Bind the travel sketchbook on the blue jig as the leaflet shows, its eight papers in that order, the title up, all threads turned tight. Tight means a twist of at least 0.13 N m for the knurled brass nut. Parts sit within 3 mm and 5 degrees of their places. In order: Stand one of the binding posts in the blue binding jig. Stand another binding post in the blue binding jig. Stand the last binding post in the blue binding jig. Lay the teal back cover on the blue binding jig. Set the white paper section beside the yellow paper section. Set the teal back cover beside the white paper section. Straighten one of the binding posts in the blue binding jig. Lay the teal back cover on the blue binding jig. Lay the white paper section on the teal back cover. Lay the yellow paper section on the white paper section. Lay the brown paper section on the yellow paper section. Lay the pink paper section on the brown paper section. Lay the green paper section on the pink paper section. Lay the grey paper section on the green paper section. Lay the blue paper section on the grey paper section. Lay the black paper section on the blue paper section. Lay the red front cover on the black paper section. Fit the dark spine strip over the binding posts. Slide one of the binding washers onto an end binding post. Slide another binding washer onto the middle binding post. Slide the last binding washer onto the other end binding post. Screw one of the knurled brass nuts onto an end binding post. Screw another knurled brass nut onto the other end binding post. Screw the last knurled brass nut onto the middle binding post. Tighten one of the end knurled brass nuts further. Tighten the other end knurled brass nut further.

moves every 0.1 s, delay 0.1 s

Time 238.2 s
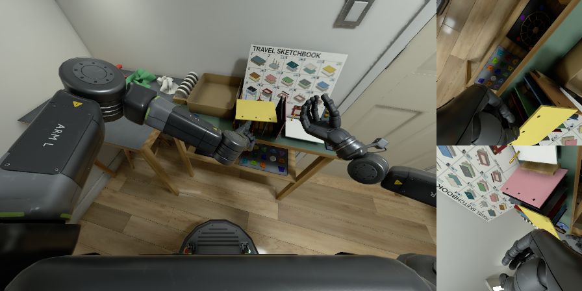C555 R578567339468429562467570563013t515533624i521560626m504560625r488561622l472563609e639550235 L531602344552500585500400501001t515465625i516442626m506456574r490460566l479461560e441542312 E500552

hold
hold
L502499504t500502500i500498500
L504500509i500497500
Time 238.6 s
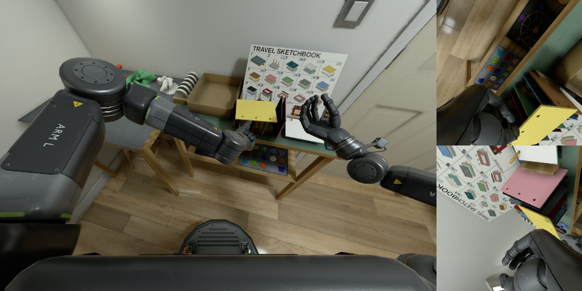C555 R578567339468429562467570563013t515533624i521560626m504560625r488561622l472563609e639550236 L531602345552500585500400501001t515465625i516442626m506456574r490460566l479461560e441542312 E500552

L506500512
L506500512
L506499511
L506499511
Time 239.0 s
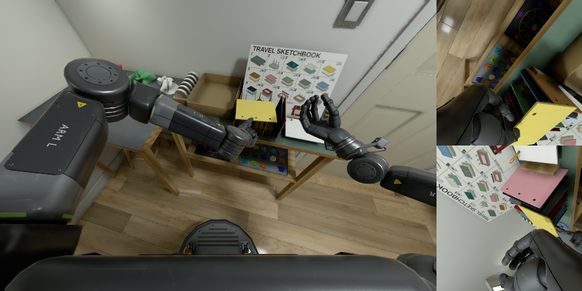C555 R578567339468429562467570563013t515533624i521560626m504560625r488561622l472563609e639550236 L534602349552500585500400500004t515467625i516440626m506456574r490460566l479461560e443542313 E500552

L506499511
L505499510501500500500
L503499506
hold
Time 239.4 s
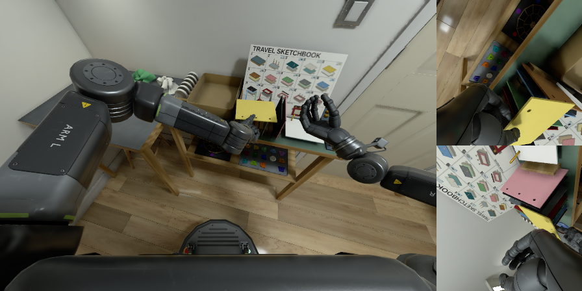C555 R578567339468429562467570563013t515533624i521560626m504560625r488561622l472563609e639550236 L536602353552500585500400500004t515467625i516439626m506456574r490460566l479461560e445543313 E500552

hold
Lt500495500i500503500
Lt500493500i500505500
Li500505500
Lt500494500i500506500
